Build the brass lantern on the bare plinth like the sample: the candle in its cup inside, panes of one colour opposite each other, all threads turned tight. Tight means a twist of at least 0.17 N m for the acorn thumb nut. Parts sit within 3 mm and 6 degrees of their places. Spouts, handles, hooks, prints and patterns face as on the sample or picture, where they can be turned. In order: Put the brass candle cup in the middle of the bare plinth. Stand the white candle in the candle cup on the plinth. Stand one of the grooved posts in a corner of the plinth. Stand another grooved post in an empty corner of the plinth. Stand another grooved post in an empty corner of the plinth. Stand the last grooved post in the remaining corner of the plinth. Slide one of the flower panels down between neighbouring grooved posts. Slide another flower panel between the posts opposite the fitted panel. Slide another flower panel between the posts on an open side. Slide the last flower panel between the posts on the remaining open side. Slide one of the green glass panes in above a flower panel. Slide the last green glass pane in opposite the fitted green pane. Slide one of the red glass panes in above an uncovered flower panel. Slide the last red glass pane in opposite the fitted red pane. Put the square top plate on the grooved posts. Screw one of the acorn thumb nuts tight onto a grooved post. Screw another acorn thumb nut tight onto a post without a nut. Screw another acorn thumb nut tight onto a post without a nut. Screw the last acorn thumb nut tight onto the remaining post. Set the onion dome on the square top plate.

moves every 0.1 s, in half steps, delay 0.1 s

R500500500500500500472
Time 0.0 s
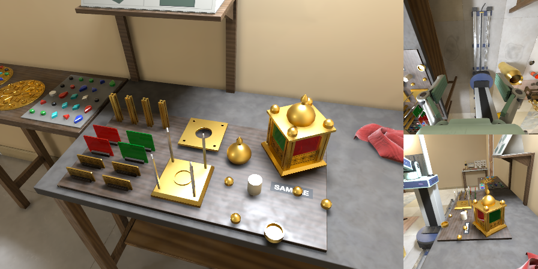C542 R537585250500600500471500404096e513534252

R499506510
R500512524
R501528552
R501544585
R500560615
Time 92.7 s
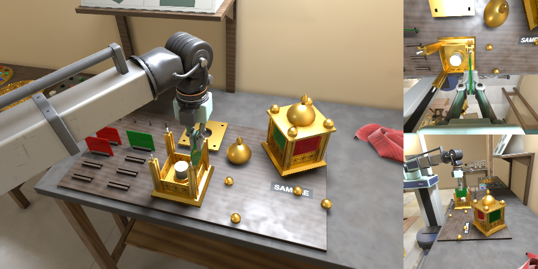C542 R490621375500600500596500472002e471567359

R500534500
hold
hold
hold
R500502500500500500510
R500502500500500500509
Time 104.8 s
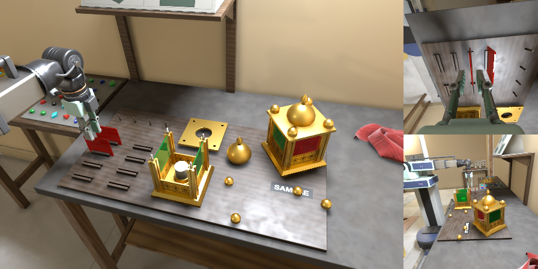C542 R410636410500600500533500594024e401578387

R502528502500490500500
R502540502
R502540502
R500528500
hold
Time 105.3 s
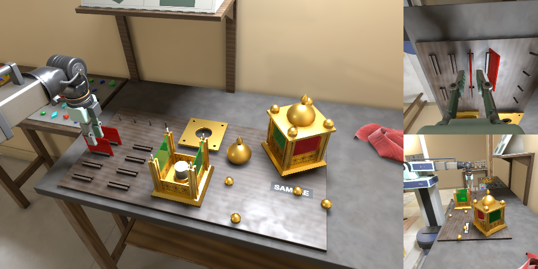C542 R411642411500600500529500596024e402583387

hold
R500500500500500500476
hold
hold
hold
hold
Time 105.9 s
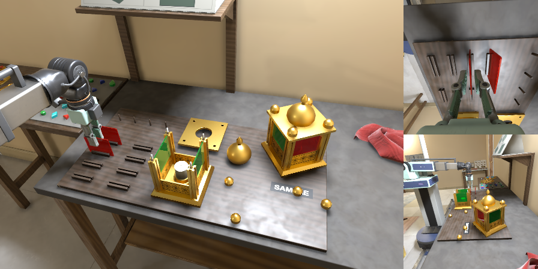C542 R411643411500600500529500596002e402584387

hold
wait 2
R500482500
R500460498
R507422495
R515392489
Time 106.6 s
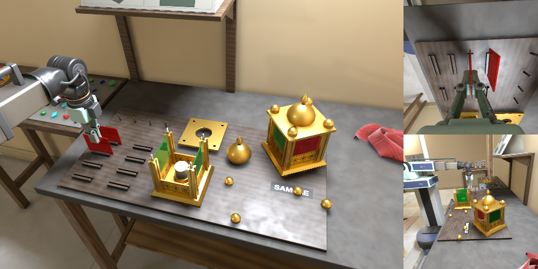C542 R411639410500600500529500596002e402579387

R534370477
R556368462
R582384444
R602404430
R617430422
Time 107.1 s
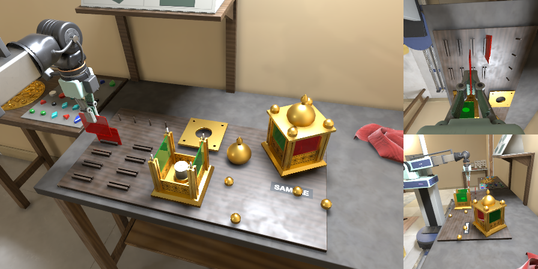C542 R421614403500600500529500596002e412558380

R625450414
R630466413
R632476411
R632480411
R632480409
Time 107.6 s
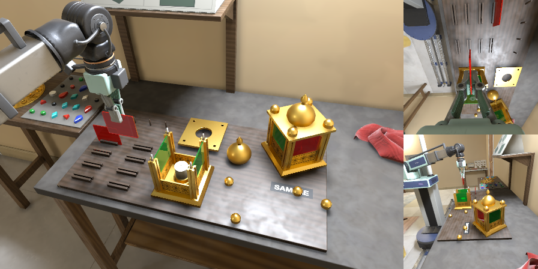C542 R445604387500600500529500596002e431552367

R628482413
R619486418
R593498437
R563508458
R532510479
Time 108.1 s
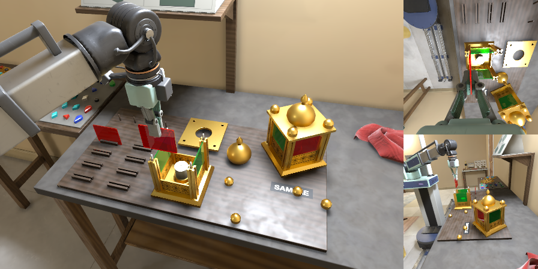C542 R472601369500600500529500596002e455549351

hold
hold
hold
hold
R500516500
R500530500
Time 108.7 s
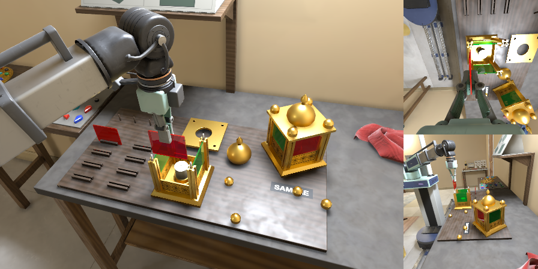C542 R475602367500600500529500596002e456550351

R500542500
R500544500
R498548500
R498552500
R500570500
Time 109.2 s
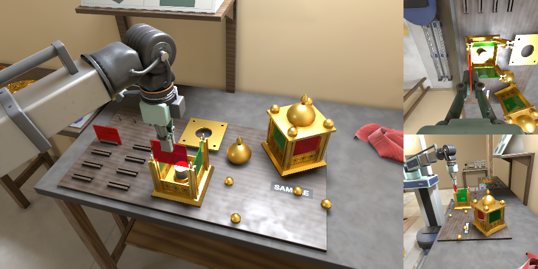C542 R475611367500600500529500596002e456559351

R500586500
R500582500
R500562500
R500534500
hold
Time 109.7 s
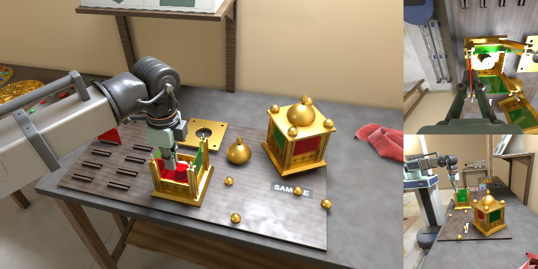C542 R475627367500600500529500596002e456571351

R500504500
hold
hold
R500502500500500500510
R500502500500500500509
R500502500
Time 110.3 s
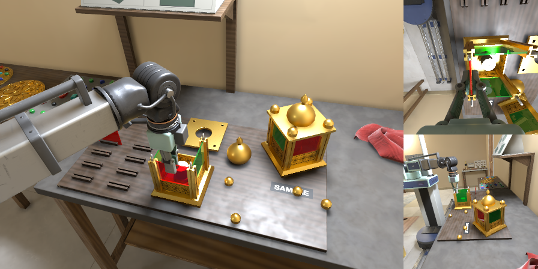C542 R475628367500600500529500596016e456571350

hold
hold
hold
R500482500
R498462502
R493426505
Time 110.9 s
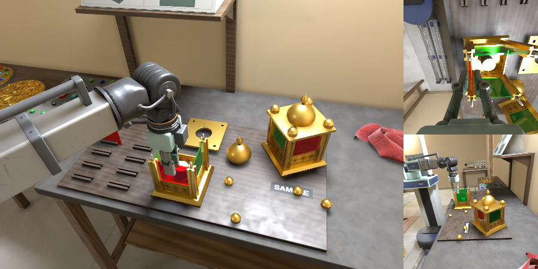C542 R475626367500600500529500596015e456569350

R484404514500500500509
R456418540
R427454569
R400500592
R391530601
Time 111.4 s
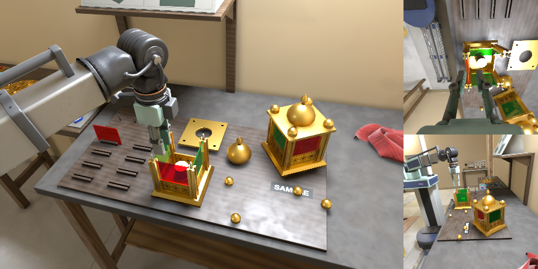C542 R469612372500600500529500596024e451558355

R387548603
R387554605
R387556605
R387554605
R389554603502498500500
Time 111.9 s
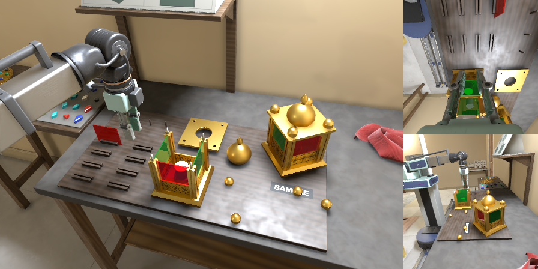C542 R443622397500600499529500596024e427567378

R389554603
R391552599
R398550594
R418538576
R442528552500500502500
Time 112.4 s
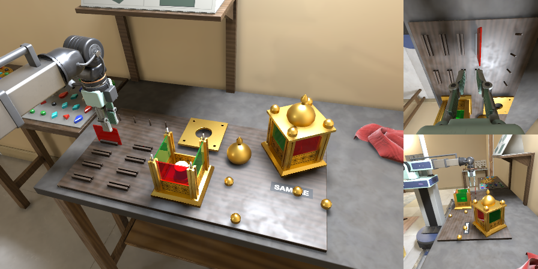C542 R420633418501600500528500596024e408576396

R469514529
hold
hold
hold
hold
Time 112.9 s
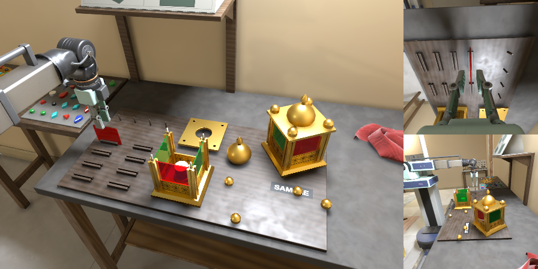C542 R414636423500600500528500596024e406578400

R500514500
R500528500
R500538500
R500540500
R498528500
hold
